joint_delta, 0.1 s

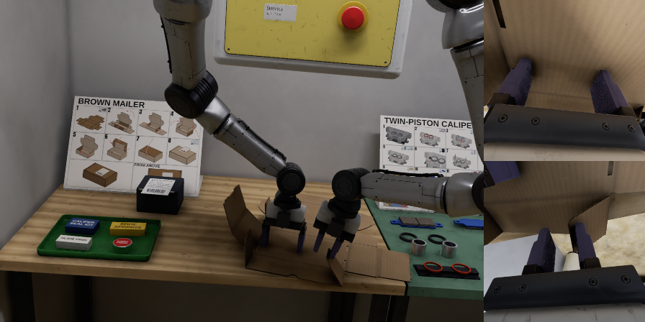R joints -7 27 -54 104 17 -66 60, 197 -81 70, 2 25 -97, -10 -96 -25, 30. L joints 42 10 -112 73 53 -56 76, 292 25 17, -13 1 -99, -10 -99 0, 80. Torso joints 661. Base. Camera -938 -27 664, 93 13 -33, 16 -99 6

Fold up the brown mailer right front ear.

R503484498446526578472500 L494495500480508509486501 T499 B500500500
